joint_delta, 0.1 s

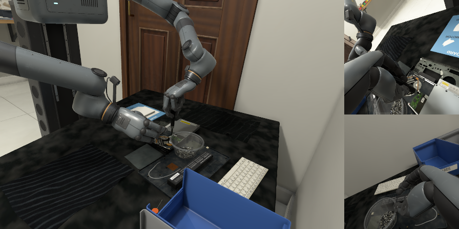R joints 35 50 -73 102 151 32 -16, 541 -29 637, 30 81 -50, 94 -34 1, 8, tips 16 29 123, 25 64 125, 6 44 75, -13 40 67. L joints 45 53 -66 93 106 -59 -83, 483 128 619, 3 -5 -100, 40 92 -3, 7, tips 16 -34 123, 24 -57 124, 6 -59 124, -14 -43 56. Torso joints 526. Base. Camera 883 -468 960, -50 74 -44, 81 59 7

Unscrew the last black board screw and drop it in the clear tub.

R501500500499501500500500t500500501i500499500m500500500r500500500 L459556488593409657715493t505465483i499518492m500518490r500500500 B500500500
